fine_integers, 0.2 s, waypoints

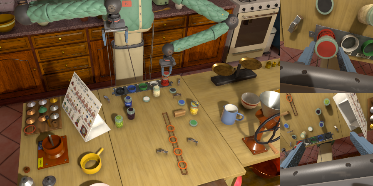R 613 -191 578, 0 0 -100, 0 -100 0, 110. L 357 212 117, 0 0 -100, 7 -100 0, 53. Base. Camera 1899 -336 1297, -74 16 -65, 22 98 0
61267,-19064,57805,31398,-2,-33,11000,35704,21176,11702,-31390,-1037,13,5257,0,0,0

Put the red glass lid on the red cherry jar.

61242,-19054,57826,31402,2,-20,11000,34667,21007,10029,-31377,-1027,20,4279,25,-6,-4
